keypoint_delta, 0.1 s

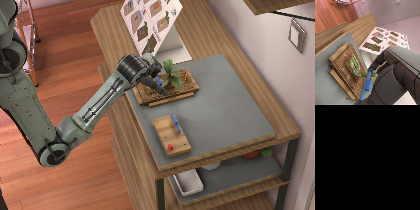R -44 1227 1323, 55 82 17, -31 1 95, 54, tips 19 6 149, 20 104 150, 8 54 76, -13 51 67. Base. Camera 1372, -3 71 70, 100 4 0

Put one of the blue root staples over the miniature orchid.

R499512550496499517506497489t500511500i501488500m500500500r500500500 B500500500
